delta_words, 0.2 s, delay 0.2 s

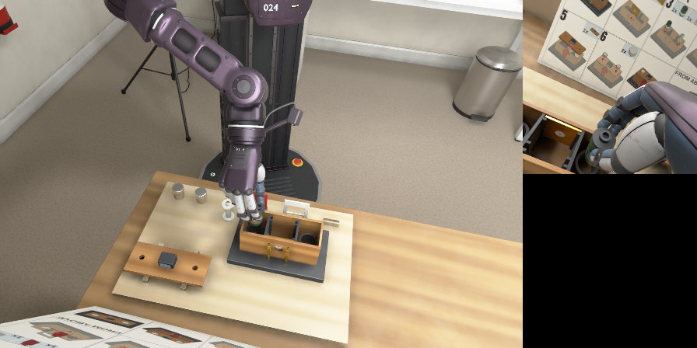R 13 523 413, 25 96 -10, -34 -1 -94, 19, tips 12 23 105, 20 55 106, 6 55 105, -8 35 50, -18 34 46. Camera 649, 3 73 69, 100 -4 0

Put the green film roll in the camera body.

R right 4 down 20 near 1 tipaway 2 tipleft 6 close 15t501507499i499496499m500497499r500500500l500500500
